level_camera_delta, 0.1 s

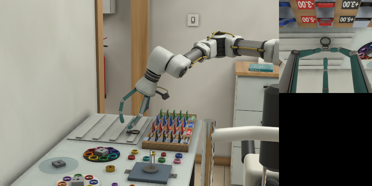R -43 492 1500, -43 90 9, -63 -22 -75, 34, tips 0 -23 199, 20 12 200, -20 12 199. Base. Camera 542, 0 24 97, 100 0 0

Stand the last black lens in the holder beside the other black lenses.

R500501500500500500499t500500500i500500500m500500500 B500500500
